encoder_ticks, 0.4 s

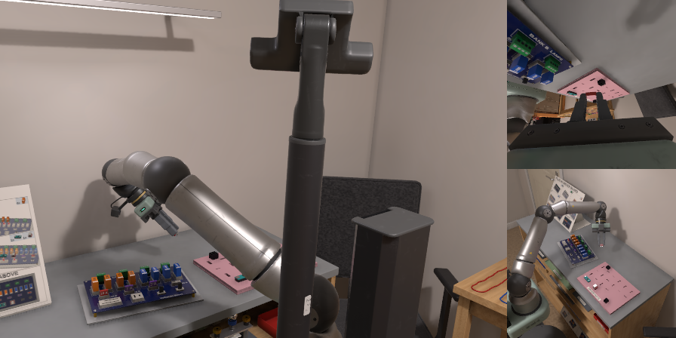R joints -37 53 -48 69 0 95 -59, 576 8 115, -40 -56 -72, 81 -59 1, 18. Torso joints 440. Base. Camera -530 622 625, 75 -61 -25, -62 -78 4
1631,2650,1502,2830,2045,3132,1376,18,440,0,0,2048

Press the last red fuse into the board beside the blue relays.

1593,2457,1470,3000,2205,3049,1560,0,440,0,0,2048
